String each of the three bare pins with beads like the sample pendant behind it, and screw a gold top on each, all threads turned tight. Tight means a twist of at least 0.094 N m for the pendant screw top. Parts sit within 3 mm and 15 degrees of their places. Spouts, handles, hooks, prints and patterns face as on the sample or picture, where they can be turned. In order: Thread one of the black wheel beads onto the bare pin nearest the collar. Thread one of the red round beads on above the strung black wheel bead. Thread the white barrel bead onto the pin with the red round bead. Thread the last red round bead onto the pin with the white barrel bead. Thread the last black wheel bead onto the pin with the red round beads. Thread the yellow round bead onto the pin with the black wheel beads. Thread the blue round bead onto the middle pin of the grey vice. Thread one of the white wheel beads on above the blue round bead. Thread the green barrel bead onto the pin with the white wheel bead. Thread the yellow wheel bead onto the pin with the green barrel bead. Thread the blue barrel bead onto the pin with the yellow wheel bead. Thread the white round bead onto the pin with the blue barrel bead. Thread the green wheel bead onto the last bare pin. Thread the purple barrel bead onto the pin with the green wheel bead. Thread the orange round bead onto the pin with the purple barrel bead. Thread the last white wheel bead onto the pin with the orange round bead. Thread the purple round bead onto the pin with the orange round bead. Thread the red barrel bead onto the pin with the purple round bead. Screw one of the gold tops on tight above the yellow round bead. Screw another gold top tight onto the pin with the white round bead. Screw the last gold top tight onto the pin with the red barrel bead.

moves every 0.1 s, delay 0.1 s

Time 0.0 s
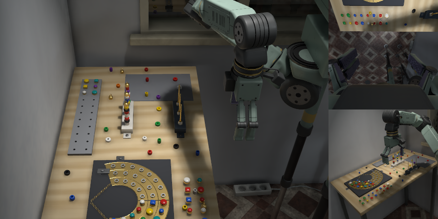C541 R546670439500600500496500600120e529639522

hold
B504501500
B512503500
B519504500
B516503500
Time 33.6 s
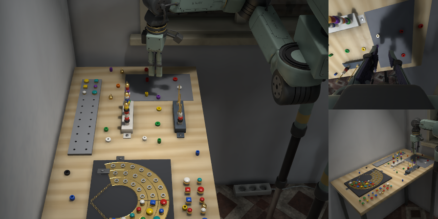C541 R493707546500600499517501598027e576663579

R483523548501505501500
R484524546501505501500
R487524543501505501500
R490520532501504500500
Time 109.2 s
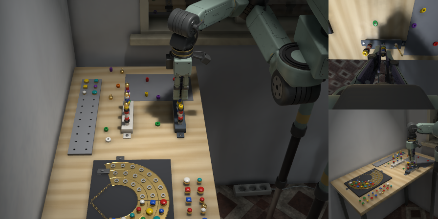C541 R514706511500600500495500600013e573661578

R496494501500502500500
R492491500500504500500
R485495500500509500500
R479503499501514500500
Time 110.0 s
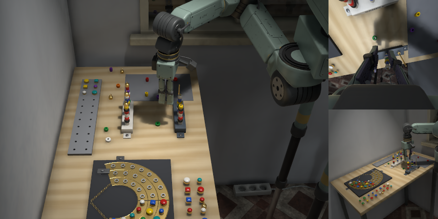C541 R503709509500600500524500597027e565658574

R486524487500519500500
R488525488500519500500
R491524490500517501500
R494520494500514501500
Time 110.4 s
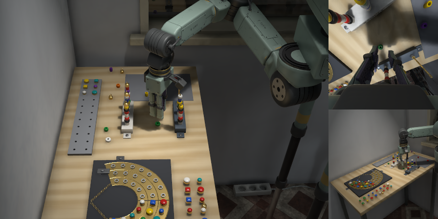C541 R497720504501600500550499587027e558659571

R497514497
R499508499499503500500
hold
hold
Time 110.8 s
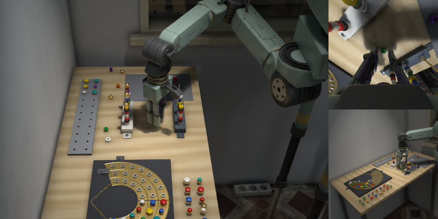C541 R496725503500600500558500581027e556661571

hold
R501504500
R501509500
R500511500501500500500
R500509500
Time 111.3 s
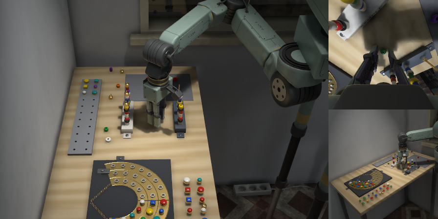C541 R496727503500600500558500581027e556662571

R500506499
R500503500
hold
hold
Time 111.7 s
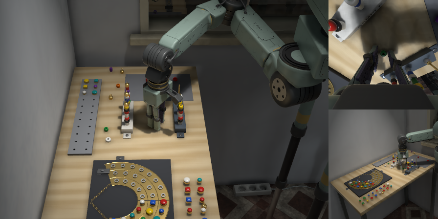C541 R496729503500600500558500581027e555662571

R500500500500500500473
hold
hold
hold
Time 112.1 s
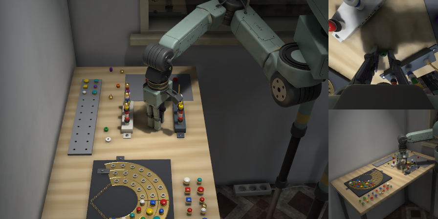C541 R496729503500600500558500581020e555662571

hold
hold
hold
hold
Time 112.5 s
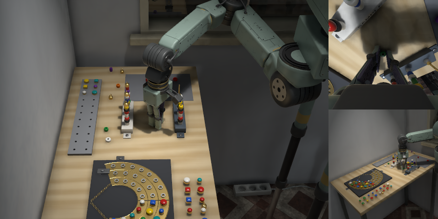C541 R496729503500600500558500581015e555662571

R501491501500497500500
R502481504500494500500
R505470510500489500500
R509464515500484500500
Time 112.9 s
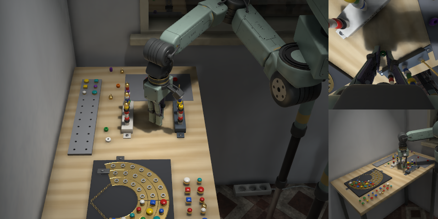C541 R497724504500600500553500585015e556661571

R511460517500481500500
R512459518500480500500
R514461519500480499500e521491505
R517464521500480499500
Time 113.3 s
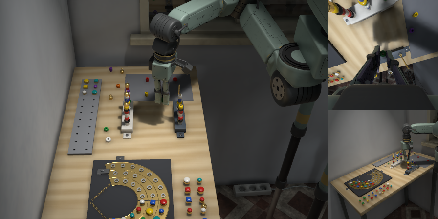C541 R501708511499600500528500596015e565658574

R520472522500481499500
R522483522501483499500
R521496519501486499500
R517504515500490500500e525503506
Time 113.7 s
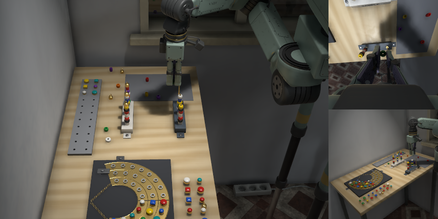C541 R510698520500600500503500600015e575657577

R510507508500494500500e520495502
R505505504e511490498
Re504495499
hold
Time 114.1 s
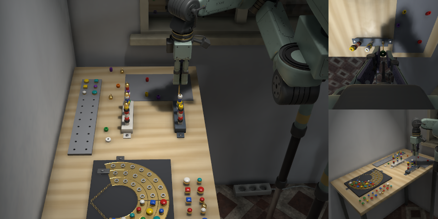C541 R514700523500600500495500600015e583657578

hold
R499504500
R499507500
R499509500
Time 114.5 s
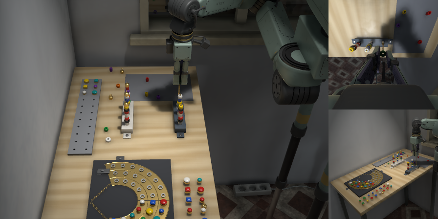C541 R513701523500600500495500600015e583657578

R500509500
R500515500
R500524500
R500533500e501513504
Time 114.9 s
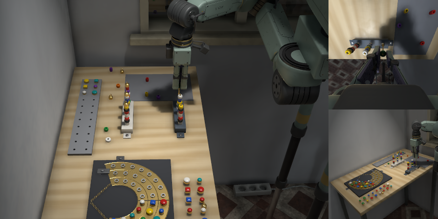C541 R513706523500600500496500600015e583659579

R500537500e501514504
R500529500
R500519500
R500508500
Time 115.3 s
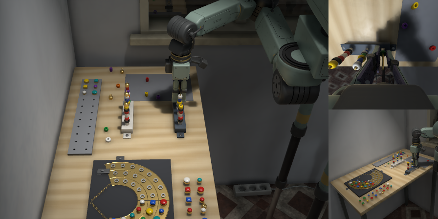C541 R513719523500600500495500600015e583665580

hold
hold
R500499500500500500511
R500497500
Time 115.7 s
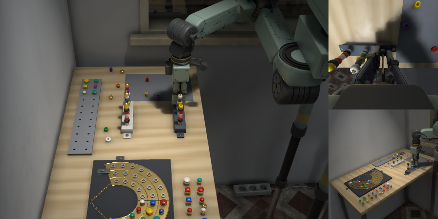C541 R513721523500600500495500600016e583666581

R500490500500501500500
R500481500500502500500
R500470500500504500500
R500463500500505499500
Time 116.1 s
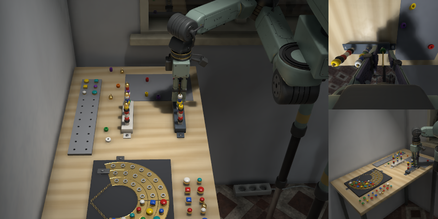C541 R513715523500600500497500600026e583664580

R495466501500505499500
R487475502500504500500
R474483509500505500500
R463490518500507500500
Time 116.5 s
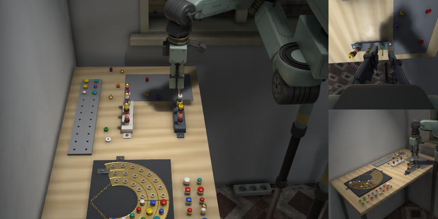C541 R510702524500600500504500600026e581657578

R456497527500508500500e478497494
R454503532500508500500e478500494
R456507534500508500500
R456510537500508501500
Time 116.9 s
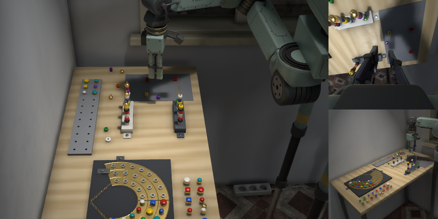C541 R492701534501600499515500599026e572656576

R457513539501508501500
R459515538501508501521
R460516538501508501500
R459518539501508501500
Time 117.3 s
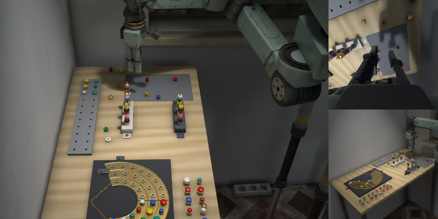C541 R475706550501600499527501596030e562659573

R460521538501508501500
R462523536501508501500
R463525535501508501500
R466525532501507501500
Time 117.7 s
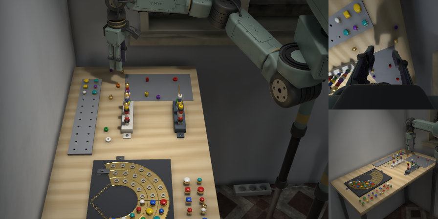C541 R459714565501600499538501593047e550664568

R474522524501506501500
R482518516
R490511508501502501500
R496506504
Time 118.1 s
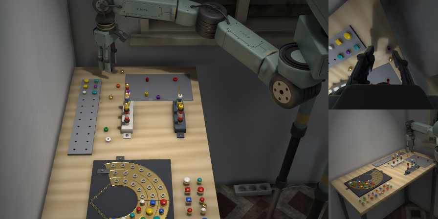C541 R449722573500600499544501590047e539670562

R499503501
hold
hold
hold
R500506500
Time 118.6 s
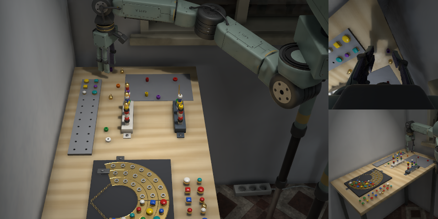C541 R449723574500600500544500590047e538671561

R500511500
R500514500
R500511500501500500500
R500508500
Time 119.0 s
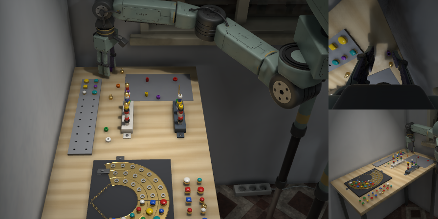C541 R449728574500600500544500590047e538673562

R500504500
hold
R500500500500500500485
hold
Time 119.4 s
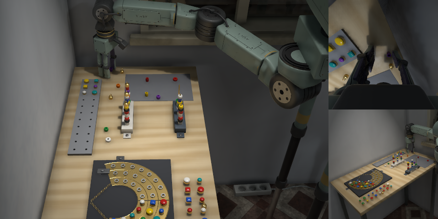C541 R449729574500600500544500590047e538673562

hold
hold
hold
hold
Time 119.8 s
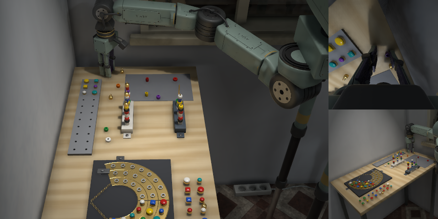C541 R449729574500600500544500590032e538673562

R500500500500500500467
hold
hold
hold
hold
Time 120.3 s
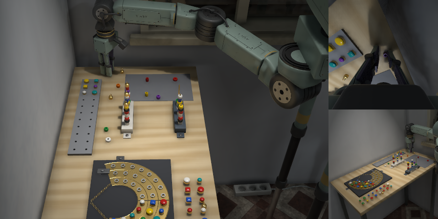C541 R449729574500600500544500590018e538673562

hold
hold
hold
hold
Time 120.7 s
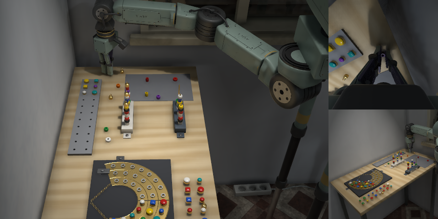C541 R449729574500600500544500590008e538673562

hold
R502492499500499500500
R506484495500498500500
R516474486500495500500
R527470477500493500500
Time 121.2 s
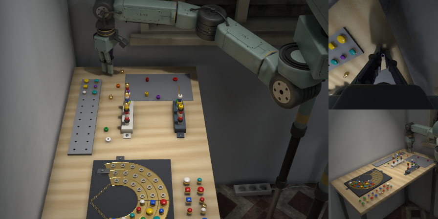C541 R450726573500600501543499590008e539672563

R535469471499491500500
R539472469499491499500
R541475467499490499500
R542477466499490499500
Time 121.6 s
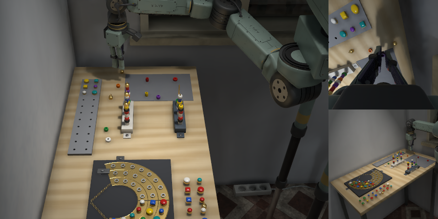C541 R462714563499600501533499594008e552665570

R544479466499490499500
R544481466499491499500
R544484465499491499500
R543486466499491499500
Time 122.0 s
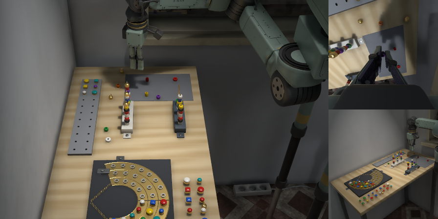C541 R480706549499600501519499598008e566659575

R544488465499490498500
R545490465499490498500
R544493466499491499500e522494503
R542495467499492499500e520494502
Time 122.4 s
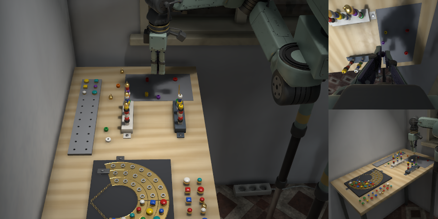C541 R498701535500600501506499600008e576656577

R533498474499493499500
R523500482499495499500
R512502490
R505501495
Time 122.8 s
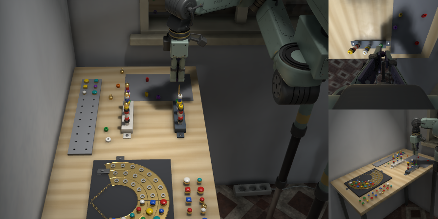C541 R512699524500600501496499600008e583655578

R502501498
hold
hold
hold
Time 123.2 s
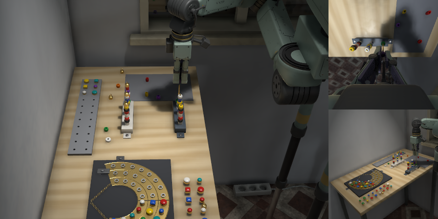C541 R514700523500600500496500600008e583655578

R499504500
R498507500
R499508500
R499508500
R500513500
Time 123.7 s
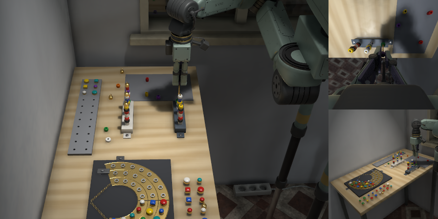C541 R513702523500600500496500600008e583656578

R500520500
R500529500
R500533500
R500528500
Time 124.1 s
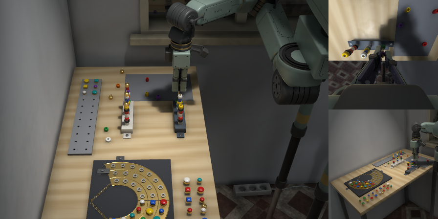C541 R513710523500600500496500600008e583660579

R500518500e502505502
R500508500
hold
hold
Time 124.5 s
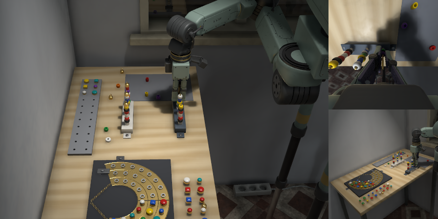C541 R513718523500600500496500600008e583663580

hold
R500499500500500500518
R500497500
R500490500
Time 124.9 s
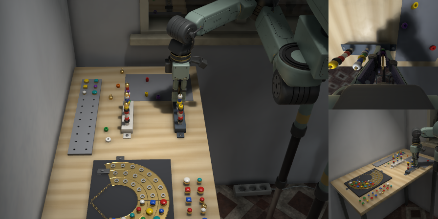C541 R513718523500600500496500600012e583663580

R499483500
R493478500500501500500
R485478500500502500500
R471483504500503500500
